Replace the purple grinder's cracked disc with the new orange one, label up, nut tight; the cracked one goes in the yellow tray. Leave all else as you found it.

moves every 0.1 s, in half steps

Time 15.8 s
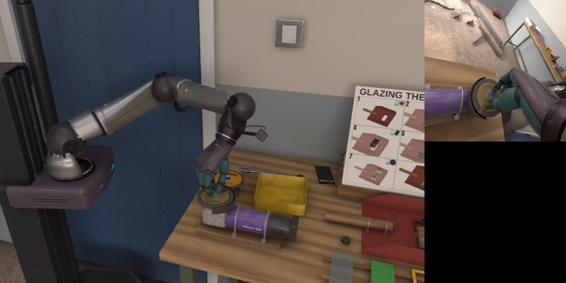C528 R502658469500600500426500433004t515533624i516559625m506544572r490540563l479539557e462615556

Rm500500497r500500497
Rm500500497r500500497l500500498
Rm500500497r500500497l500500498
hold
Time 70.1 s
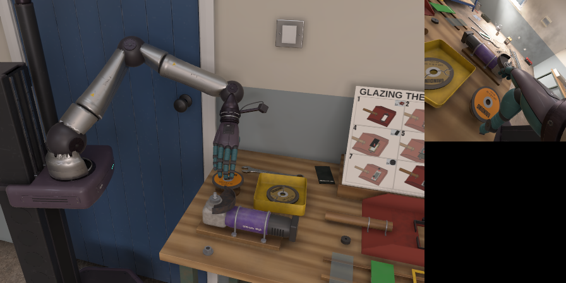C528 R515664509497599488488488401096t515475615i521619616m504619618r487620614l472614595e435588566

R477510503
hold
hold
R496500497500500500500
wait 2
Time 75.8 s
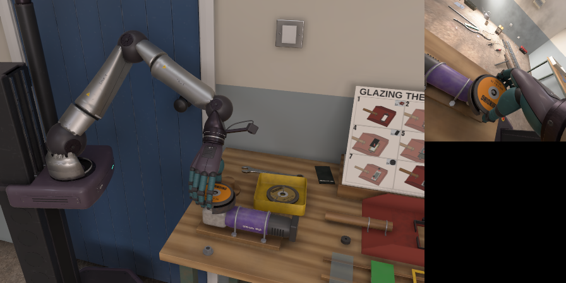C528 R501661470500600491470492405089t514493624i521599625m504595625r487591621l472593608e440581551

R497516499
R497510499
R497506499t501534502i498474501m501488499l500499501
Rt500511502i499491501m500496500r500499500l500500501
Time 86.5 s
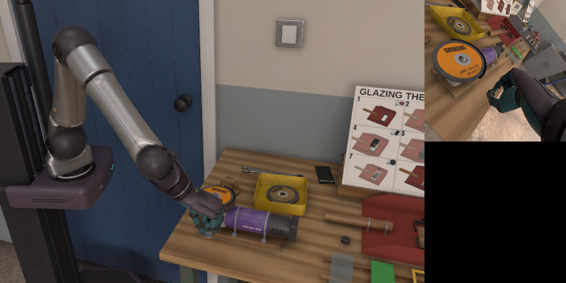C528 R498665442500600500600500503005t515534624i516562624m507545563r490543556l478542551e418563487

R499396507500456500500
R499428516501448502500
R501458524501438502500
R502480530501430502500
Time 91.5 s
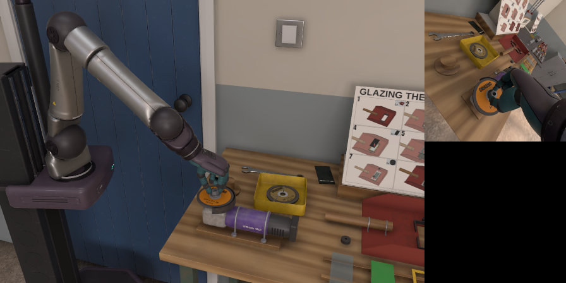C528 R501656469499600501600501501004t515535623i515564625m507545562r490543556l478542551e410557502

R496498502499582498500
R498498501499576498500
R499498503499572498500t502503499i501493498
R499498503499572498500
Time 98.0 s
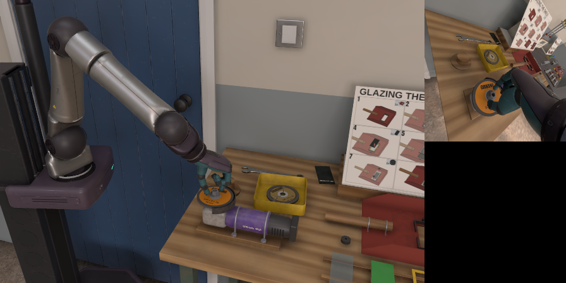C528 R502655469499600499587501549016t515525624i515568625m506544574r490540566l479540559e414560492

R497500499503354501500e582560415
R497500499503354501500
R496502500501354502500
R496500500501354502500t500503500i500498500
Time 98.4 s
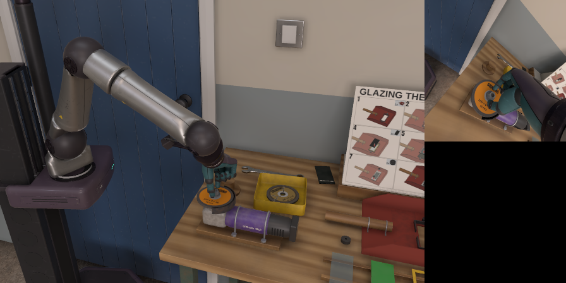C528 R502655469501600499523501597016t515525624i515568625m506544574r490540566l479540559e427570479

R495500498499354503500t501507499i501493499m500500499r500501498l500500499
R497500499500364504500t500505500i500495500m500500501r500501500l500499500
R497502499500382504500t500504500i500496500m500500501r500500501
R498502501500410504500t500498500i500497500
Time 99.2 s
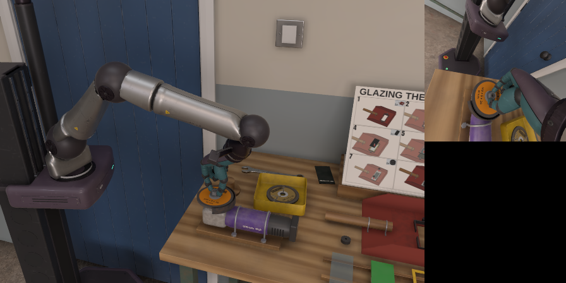C528 R502656469500600500429500570008t515529624i515560626m506544574r490540566l478539559e443582477

R497500499498538501500t500510498i501492497m500500497r500500497l501501498
R497500499500572500500t501511497i502490496
R497500499500606500500m500500497r500500497l501500497e452462498
R497498499499630498500i501491497m500500497r500500497
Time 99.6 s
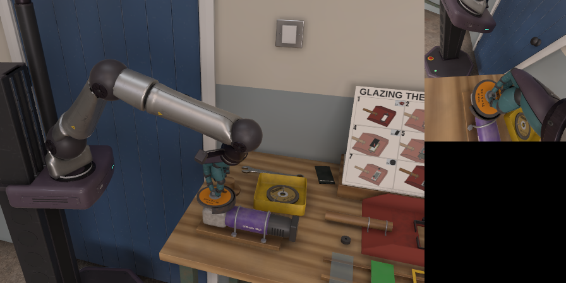C528 R502656469500600500455500589005t514532624i516559624m507544571r490540563l479540557e439580475

R497498499500642500500m500500497r500500497l500500498
R497498499502646499500t503509498m500500497r500500497l500500498
R497498499502648499500m500500497r500500497l500500498
R497498499499648498500
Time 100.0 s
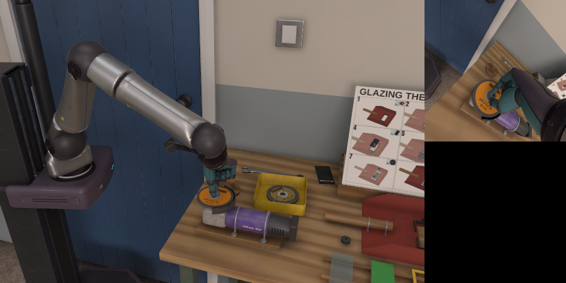C528 R502656469499600500533500594005t514532624i516560625m507544568r490540560l479540554e426569480

R497498499499648498500m500500497r500501497l500501498
R497500499499648498500
R495500498499646498500m500500497l500501498
R495500498499636498500t503509497m500501498r499501499
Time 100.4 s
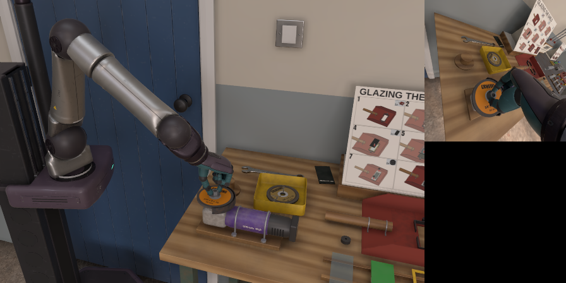C528 R502656469499600501592501538005t514532624i516560625m507544564r491541557l479541552e414559494

R495500498499614498500
R495500498499594498500
R495500498499582498500t503508498r500502499l500501499
R496500500499576498500
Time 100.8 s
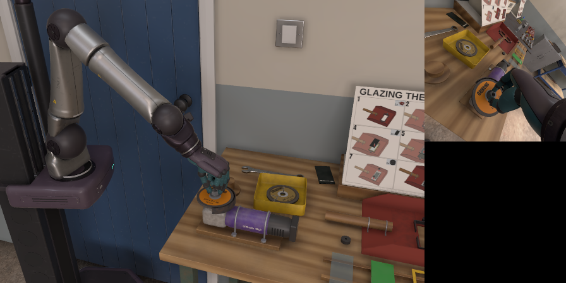C528 R502656469499600501598501479005t516533623i516561625m507545563r490542556l478541551e409556505

R496500500500574500500
R496500502500572500500
R496500502498572501500
R496500502498578501500
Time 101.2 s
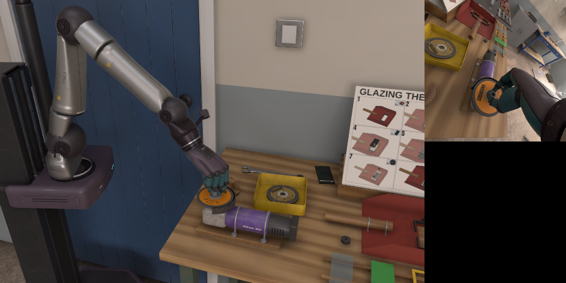C528 R502656469500600502581501441005t516533623i515561625m507545563r490543556l478542550e412556517

R497500499498592501500e557532610
R497498499498608501500
R497498499498624501500t500507498i502489497
R497496499498636501500
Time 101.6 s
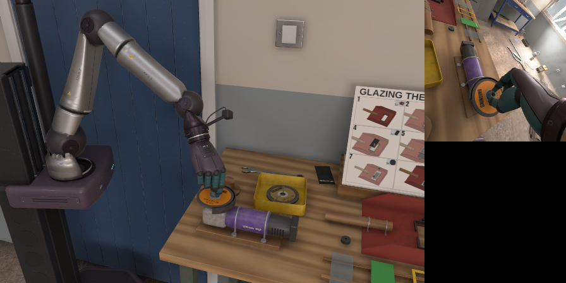C528 R502657469500600502536501407005t516533624i516560625m507545563r490543556l478542550e423563534

R497498499498644501500
R496498502498646501500
R498498501499646503500
R498498501501646502500
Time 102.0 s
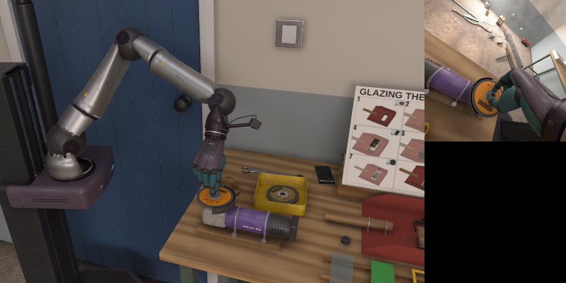C528 R502656469501600500456500410005t515532624i516560625m507545563r490543556l478542550e442579545

R497498499501646502500
R497500499503644501500t502509498
R497498499503628501500
R497498499503606501500t502507498i501492498
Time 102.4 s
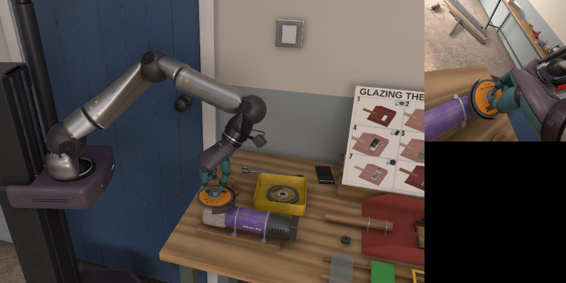C528 R502657469501600499404500471005t515532624i516560625m507545563r490543556l478542550e459593535

R497498499503570501500t501503499i500497499
Rt500499500i500501500
R497498499502514499500t500497500i500503500
Rt500495500i500505500
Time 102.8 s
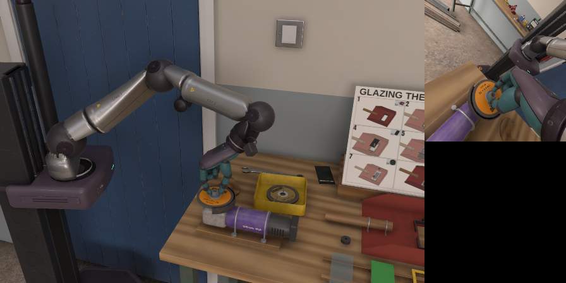C528 R502656469500600499400500501008t514530624i516561625m507545563r490543556l478542550e463596529

hold
Ri499504500m500499503r500498502l500499502
Rm500499506r500499504l500499503
Ri499502500r500497504l501498506
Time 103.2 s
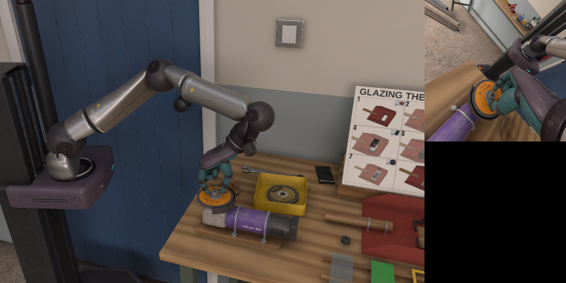C528 R502656469500600500400500502014t514527624i516566625m507544565r490542557l478541552e463596528

Rm499501504r500499506l501499503
Rm499501503r500500504
Rm500500502r500500504l500500502
Rm500500502
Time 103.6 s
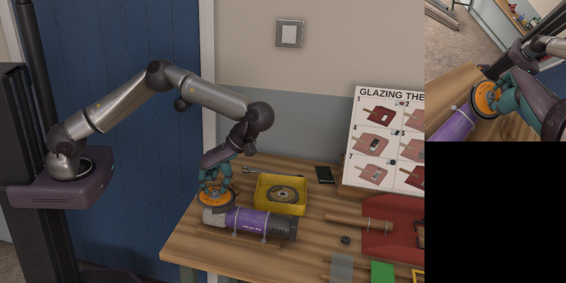C528 R502656469500600500400500502015t514526624i515568625m506544571r490540564l478540557e463596528

Rm500500502r500500502
Rm500500502l500500502
R497498499500484500500t501499500r500500501
R498496501500452500500m500500502
R498496501500414500500
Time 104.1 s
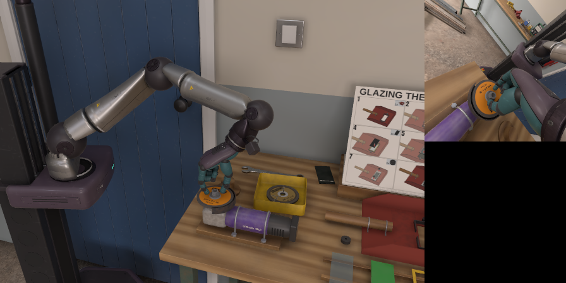C528 R502656469500600500401500487016t515525624i515568625m506544574r490540566l478540559e462595530

R498496501500380500500m500499501l501499501
R497496499500358500500
R497496499498348501500
R497496499497344499500
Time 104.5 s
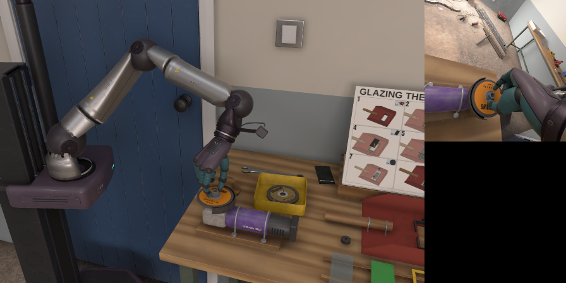C528 R502656469501600501430501429015t515525624i515568625m506543574r490540566l479539560e450584542

R498498501497344499500
R498500501497344499500
R498502501498344501500
R498502501499354498500
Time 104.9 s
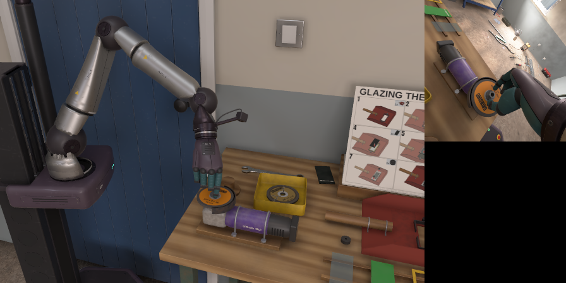C528 R502656469499600501522501402015t515525624i515568625m506543574r490540566l479539560e429567540

R498500501499376498500
R498498501498398496500
R498496501498410496500
R497496499499418498500
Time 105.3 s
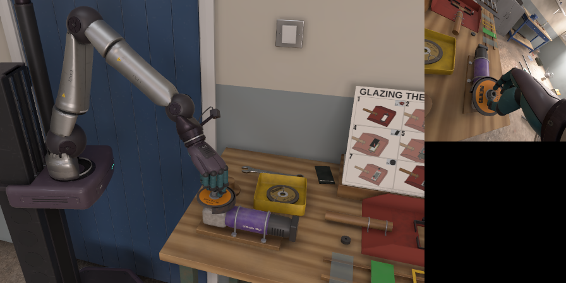C528 R502657470499600501573501432015t515525624i515568625m506543574r490540566l479539560e415558523

R496494497499424498500
R496494497499428498500
R498494496501430497500
R499496498501428497500
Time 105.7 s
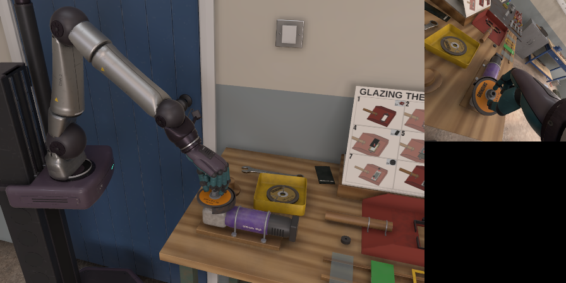C528 R502656469499600500595501468015t515525624i515568625m506543574r490540566l479539560e409556510

R499496498502420499500
R500498500502414499500
R500496500502406499500
R500498500504388498500
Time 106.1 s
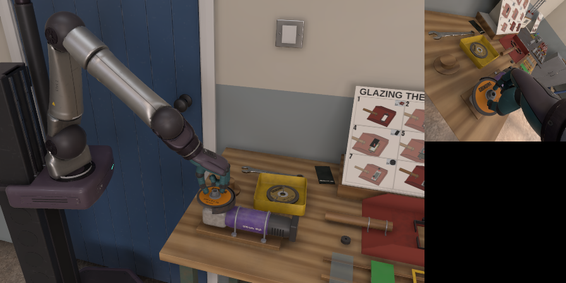C528 R502656469498600499600502509015t515525624i515568625m506543574r490540566l479539560e410557500

R500498500504368498500
R499498498504354498500
R499498498502346499500e581560409
R496500497503346501500
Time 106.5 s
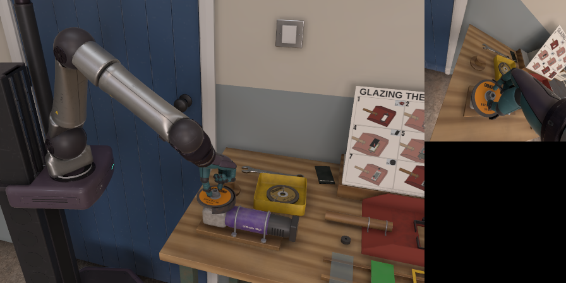C528 R502656469500600499555501583015t515525624i515568625m506543574r490540566l479539560e419564485

R495500498501344502500t500502500i500498500
R495502498501344502500t500503499i500496499l500500499
R495500498501346502500t500502500i500497500l500501500
R497502499500362504500t500503500i500496500
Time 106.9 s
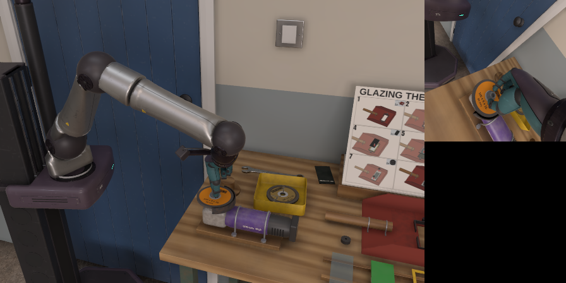C528 R502656469501600500481501598011t515528624i515565625m506543574r490540566l479539559e434576475

R497502499500386504500t500502501
R498502501499424503500t499503500i500496500
R497502499499460503500t499503500i500496500l500499500
Rt500504500i501496500
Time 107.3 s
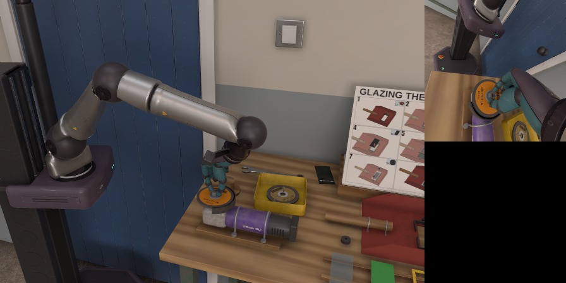C528 R502656469500600500434500575006t515531624i515561626m506543574r490540566l479539560e442582475

R497502499498500501500i500501500
R498500501498524501500t501502499i501497499
R498500501498554501500t501506498i501492497m500500498r500500498l500501498
R496500502500590500500t501510497i502488496m500500497r500500497l501500497e459468499
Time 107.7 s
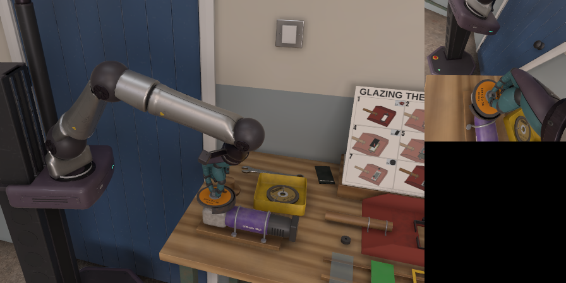C528 R502657469500600499447500585005t514532624i516560625m506543573r490540565l478539559e441581475

R497498499500618500500m500500497r500500497l501501497
R497498499502636499500i501490497m500500497r500500497l501501497
R497498499502644499500t504510497m500500497r500500497
R497498499501646497500m500500497r500500497l500500498
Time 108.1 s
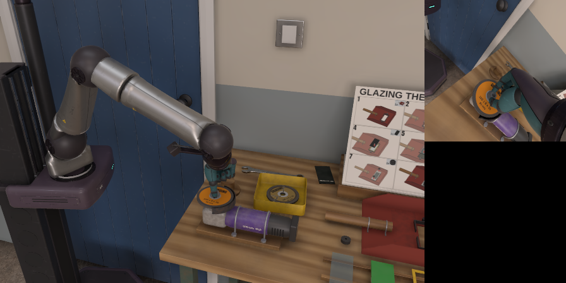C528 R502657469499600500519500598004t513532624i516559625m507543569r490540561l479540555e430573477

R497498499499646498500m500500497r500500497l500500498
R497498499499646498500
R496498497499646498500m500500497r500501497l500501498
R496498497499642498500
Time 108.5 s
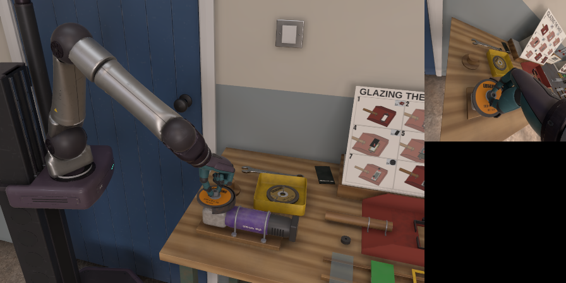C528 R502657469499600500585501553004t514532624i516560625m507544566r490541558l479541553e417562488

R495498498499638498500m500500497l500501498
R495498498499622498500t503509498m500501498r499501499
R495498498499602498500
R495498498499586498500
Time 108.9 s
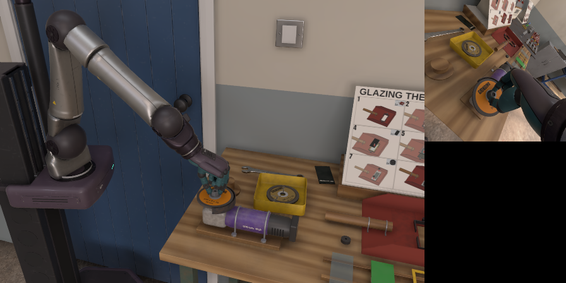C528 R502657469499600501599501488004t515534624i515561625m507545563r490542556l478541551e409557502

R496500500499578498500t502507498m500501499r500502499
R496500500499574498500
R496500502500572500500
R497500499500570500500
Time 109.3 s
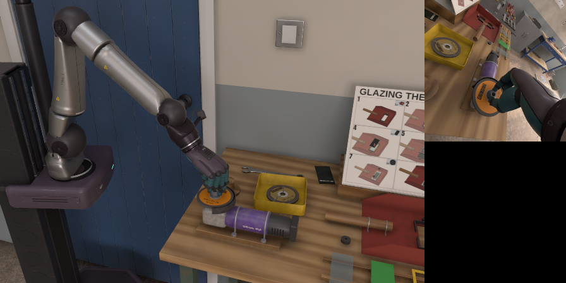C528 R502657469500600502585501448005t515534624i515561625m507545563r490543556l478541551e410556512

R497500499498572501500e538514586
R497500499498584501500
R496498500498604501500
R496498500498622501500
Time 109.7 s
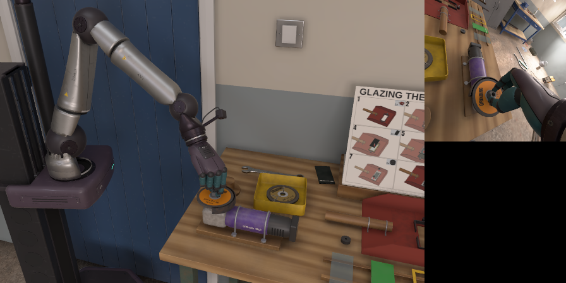C528 R502657469501600502550501413005t516533624i516561625m507545563r490543556l478541551e418559527

R496498500496636502500
R497498499496642502500
R498498501499644503500
R498498501501644502500
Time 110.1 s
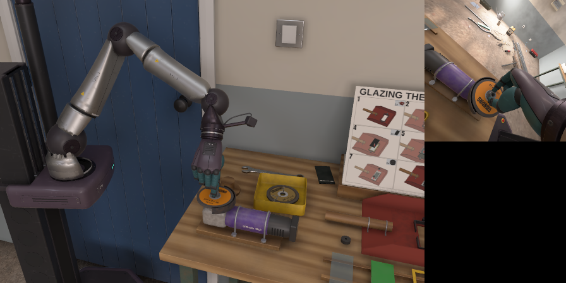C528 R502657469501600500472500404005t516532624i516560625m507545562r490543556l478541551e435573544

R496498502501644502500
R496498502501644502500
R496498502501644502500
R497498499503634501500t500509497
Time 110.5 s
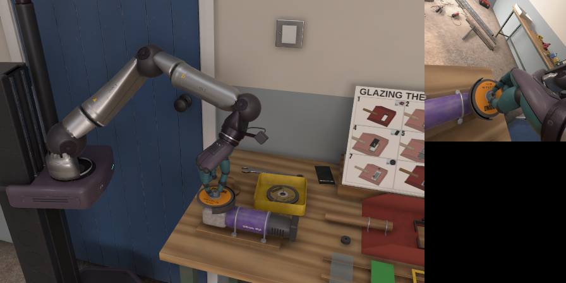C528 R502657469501600499410500456005t516532624i516560625m507545562r490543556l478541551e454588540

R497498499503616501500
R497498499503584501500t500504499i501495499
R496498502503548501500t501500500i500500501
Rt501498500i499502500
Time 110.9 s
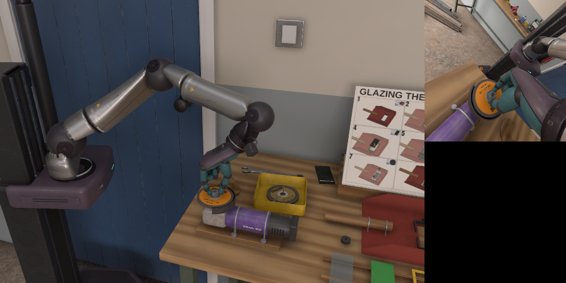C528 R502657469500600500400500500007t515531624i516561626m507545562r490543556l478541551e463595529

R496498500500506500500t501496500i499504499
R497498499t501495500i500506499m500500502r500499502l500499501
Rt500495500i500506500m500497504r500496503l501497503
Rt500498500m500499505r500499505l501498505
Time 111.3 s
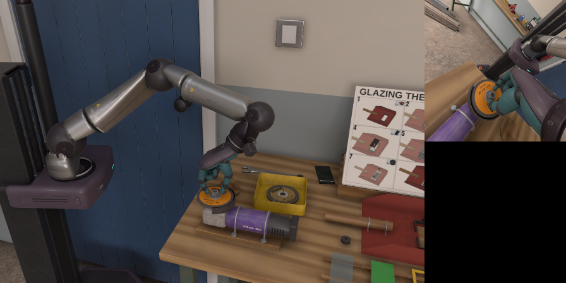C528 R502657469500600499400500501015t515526624i515567625m507544565r490541558l479539553e463595528

Rm500498508r500499503l500499503
Rm499500506r500501505l500500502
Rm499500502l500500502
Rm500500502
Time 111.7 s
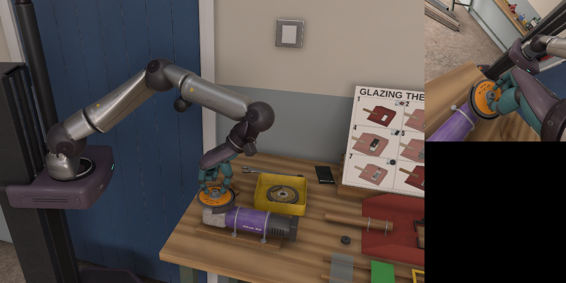C528 R502657469500600499400500501015t516526624i515568625m506543571r490541564l478539557e463595528

Rm500500502r500500502l501500502
hold
Rm500501502l500500502
R497498499500494500500r500499501
R499498498500466500500
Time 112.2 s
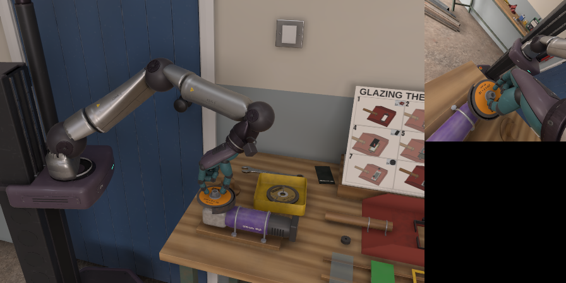C528 R502657469500600499400500500015t516526624i515568625m506543574r490541566l478539559e463595529

R499496498500430500500
R497496499500392500500e448458574
R497494499500366500500
R496496500500352500500
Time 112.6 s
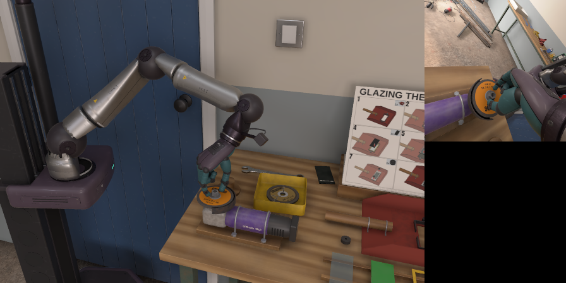C528 R502656469501600500412501453015t516526624i515568625m506544574r490540566l478539559e456589538

R497496499498346501500
R497498499498344501500
R497498499497344499500
R498500501499344498500
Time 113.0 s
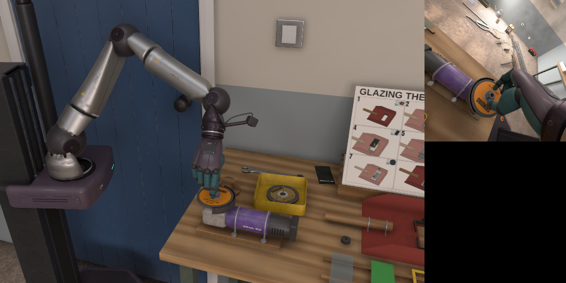C528 R502656469500600501491501400015t516526624i515568625m506544574r490540566l478539559e436573544

R498502501499348498500
R498500501499368498500
R498498501499390498500
R498498501499408498500
